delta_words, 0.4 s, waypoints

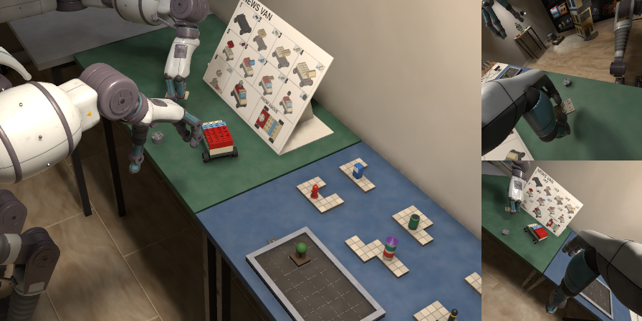R -152 858 966, 0 100 0, 75 0 66, 119, tips 21 -14 152, 30 130 154, 6 130 155. L -164 1035 1402, -2 100 3, 10 -3 99, 13, tips 24 -33 134, 26 -79 136, 8 -54 85. Camera 1103, 1 67 74, 100 -2 0

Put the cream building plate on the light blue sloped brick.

R right 0 tipaway 0t500500500i500500500 L right 71 up 29 near 91 ccw 17 tipright 1 close 13t500494496i502508497m500500495
